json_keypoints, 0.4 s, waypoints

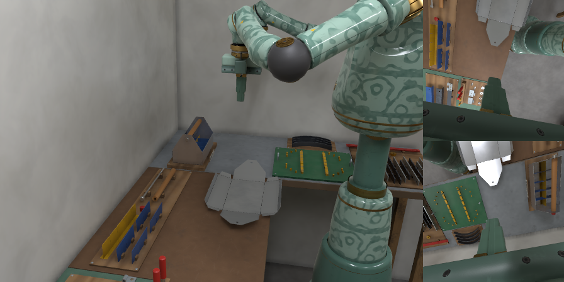R 479 -357 475, -1 -1 -100, 99 15 -1, 0. L 396 209 479, 0 0 -100, -99 -16 0, 0. Base. Camera 98 1307 786, 31 -88 -37, -94 -34 1
{"right": {"points": [479.5, -356.1, 594.8, 468.9, -358.9, 474.9, 488.7, -355.9, 474.8]}, "left": {"points": [395.7, 208.8, 599.1, 386.3, 207.1, 479.0, 406.0, 210.2, 479.1]}, "base": [0.0, 0.0, 0.000]}

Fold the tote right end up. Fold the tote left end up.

{"right": {"points": [480.1, -357.0, 495.7, 469.6, -359.6, 375.7, 489.4, -356.6, 375.6]}, "left": {"points": [396.4, 209.4, 499.9, 386.9, 207.5, 379.8, 406.9, 210.7, 379.9]}, "base": [0.0, 0.2, 0.000]}
